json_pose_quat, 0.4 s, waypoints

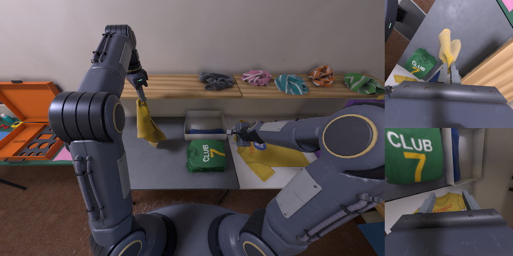R 490 -228 220, 57 11 -81, 82 1 57, 66. L 532 224 437, 0 0 -100, 79 61 0, 7. Base. Head 0 48. Camera 52 0 772, 67 0 -74, 0 -100 0
{"right": {"position": [0.490, -0.228, 0.220], "rotation": [0.175, 0.657, 0.689, 0.249], "gripper": 0.066}, "left": {"position": [0.532, 0.224, 0.437], "rotation": [0.000, -0.440, -0.898, 0.002], "gripper": 0.007}, "base": [0.000, 0.000, 0.000], "head": [0.002, 0.837]}

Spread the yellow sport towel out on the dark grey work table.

{"right": {"position": [0.490, -0.227, 0.221]}, "left": {"rotation": [0.001, -0.439, -0.898, 0.002], "gripper": 0.004}, "head": [0.005, 0.836]}
